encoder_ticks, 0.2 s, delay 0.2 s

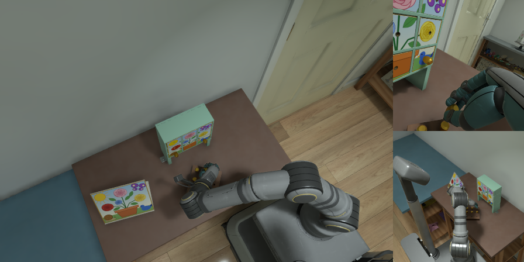R joints -46 36 19 95 125 -88 -5, 386 275 91, 47 -5 -88, 15 -98 14, 6, tips 13 28 104, 20 45 106, 5 50 106. Torso joints 493. Base. Camera 144 461 1098, 35 -20 -91, -46 -89 2
1522,2463,2265,3123,3474,1052,1987,6,13,28,104,20,45,106,5,50,106,493,0,0,2048

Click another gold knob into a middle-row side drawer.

1341,2628,2134,2993,3212,916,2300,0,14,38,101,19,39,103,5,44,103,493,0,0,2048
